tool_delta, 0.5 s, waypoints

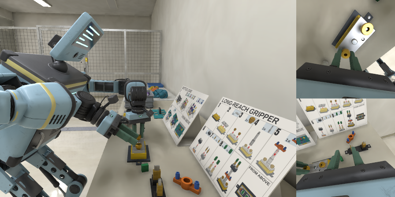R -47 246 528, 82 57 1, 0 1 -100, 36. L -45 334 749, -1 100 0, -88 0 -47, 25. Base. Camera 407, 0 20 98, 100 -1 0

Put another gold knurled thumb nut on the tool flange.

R500500501 L501499501500500500512 B500500500
